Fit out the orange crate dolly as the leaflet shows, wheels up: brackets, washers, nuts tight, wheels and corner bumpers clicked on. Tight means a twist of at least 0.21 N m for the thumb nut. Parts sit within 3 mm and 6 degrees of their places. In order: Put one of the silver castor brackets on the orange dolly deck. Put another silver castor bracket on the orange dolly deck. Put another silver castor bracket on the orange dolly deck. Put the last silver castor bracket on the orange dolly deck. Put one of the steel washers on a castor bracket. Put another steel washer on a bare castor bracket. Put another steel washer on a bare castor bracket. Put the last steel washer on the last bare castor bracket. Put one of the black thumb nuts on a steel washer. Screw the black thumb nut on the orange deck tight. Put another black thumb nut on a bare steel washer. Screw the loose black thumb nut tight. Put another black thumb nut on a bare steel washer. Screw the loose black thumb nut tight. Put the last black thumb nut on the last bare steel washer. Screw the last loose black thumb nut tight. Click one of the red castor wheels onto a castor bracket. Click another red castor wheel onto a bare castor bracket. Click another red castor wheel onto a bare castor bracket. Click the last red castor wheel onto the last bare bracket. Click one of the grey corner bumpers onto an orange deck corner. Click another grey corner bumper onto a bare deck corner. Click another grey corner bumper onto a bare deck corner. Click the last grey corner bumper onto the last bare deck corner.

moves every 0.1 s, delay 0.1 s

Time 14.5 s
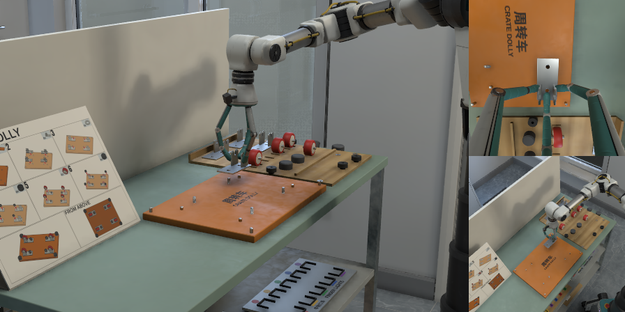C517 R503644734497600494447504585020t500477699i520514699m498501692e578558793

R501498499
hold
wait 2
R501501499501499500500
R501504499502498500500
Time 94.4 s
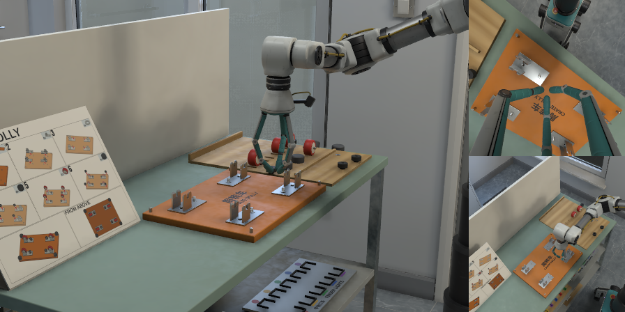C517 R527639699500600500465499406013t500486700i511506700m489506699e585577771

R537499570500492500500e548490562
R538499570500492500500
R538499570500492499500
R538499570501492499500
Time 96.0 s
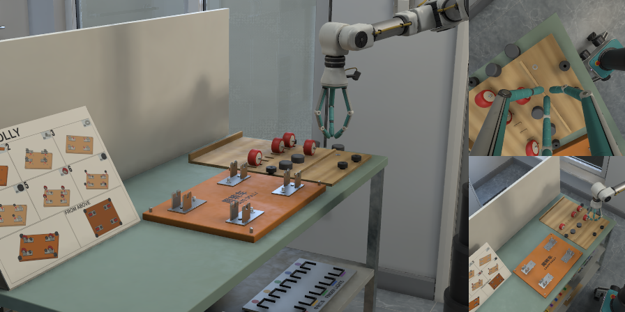C517 R572641791500600499500499400013t500486700i511506700m489506699e657552823

R513532524
R507532512
R503522504
hold
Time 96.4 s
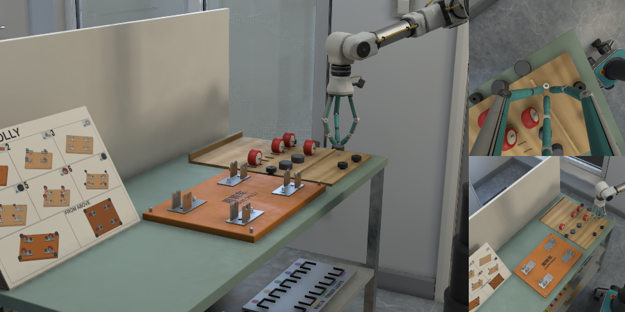C517 R577650802501600500504500400013t500486700i511506700m489506699e662550824

hold
R501500498
hold
hold
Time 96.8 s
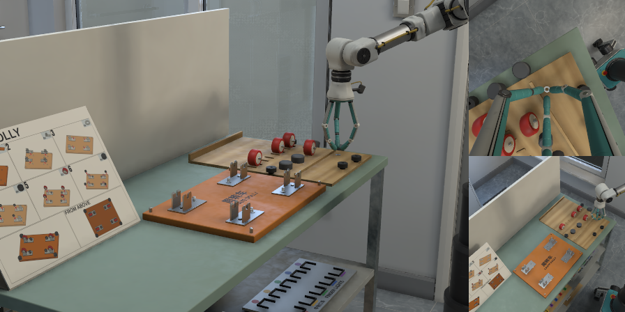C517 R578653803500600500504500400013t500486700i511506700m489506699e662551824

hold
R501500499
R501502499
R501503499
R500505498
R500505498
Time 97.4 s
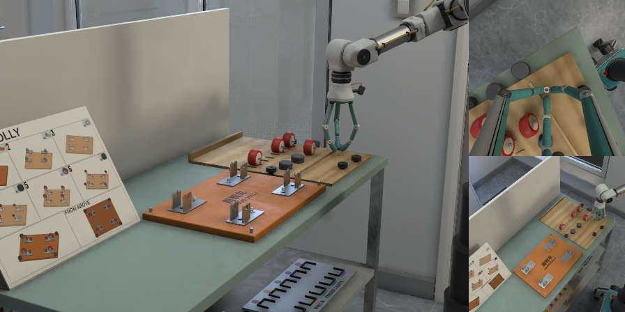C517 R578654803500600500504500400013t500486700i511506700m489506699e662552823

R501506498
R501505499
R501505499
R500505499
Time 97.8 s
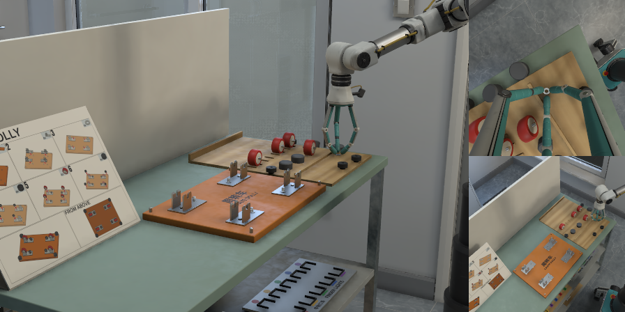C517 R578656803501600500504500400013t500486700i511506700m489506699e662553823

R500506499
R500506499
R501499499
Rm499500500
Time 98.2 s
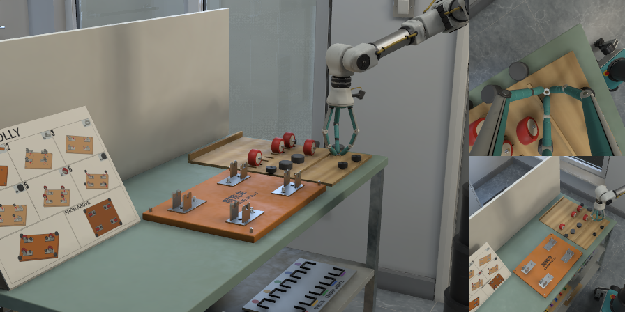C517 R578657803500600500504500400013t500487700i511506699m489506699e661553823

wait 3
Ri501501500
hold
R501501498
R501502498t500503500i498499500m502499500
Rt500505500i496497500m504498500
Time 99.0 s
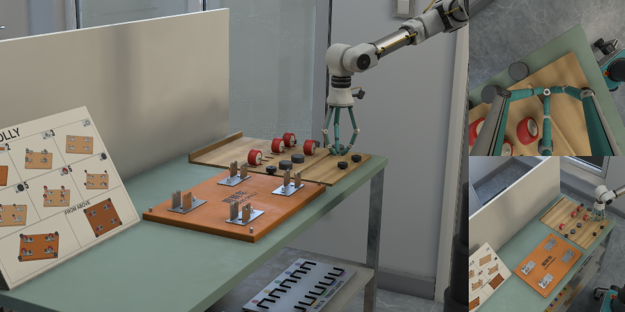C517 R578657803500600500504500400014t500487700i512507699m488506699e661553823

hold
Rt500505500i496497500m504498500
Rt500505500i496498500m504498500
Rt500506500i496498500m504498500
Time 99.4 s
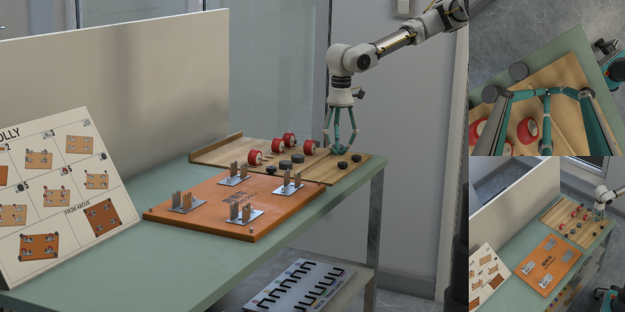C517 R578657803500600500504500400004t500492700i508504699m493504699e661553823

R501503498t500502499i498500499m501499499
Rt500506497i493497497m506496497
Rt500507497i491495496m509495496
hold
R501502498
R501499498
R501496498
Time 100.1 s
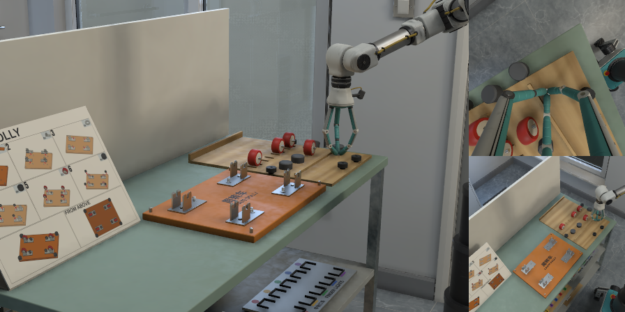C517 R578657803500600500504500400003t500493699i507504699m493504699e661553823

R501490498
R500484499
R500485499
hold
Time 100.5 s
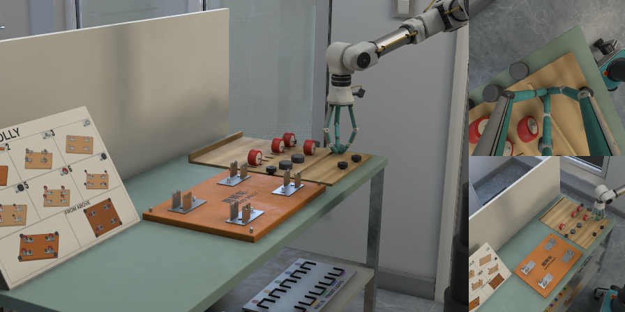C517 R578655803500600500504500400003t500493699i508504699m493504699e662552823

hold
hold
hold
R496489493
R489481486500501500500
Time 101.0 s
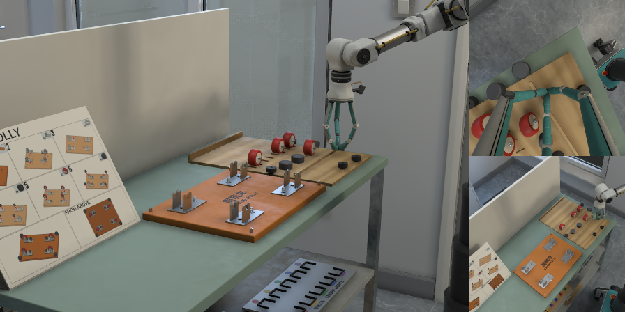C517 R578653803500600500504500400003t500493699i508504699m493504699e662552823

R474478473500502500500
R461482461500503500500
R451486450500503500500
R446488446500503500500
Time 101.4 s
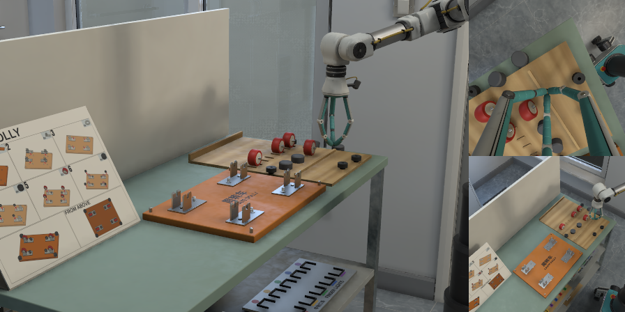C517 R571648796500600500502500400003t500493699i508504699m493504699e656555823

R444488444500504500500
R444488443500504500500e436524479
R444488443500504501500e435520475
R444489443501504501500e435516471
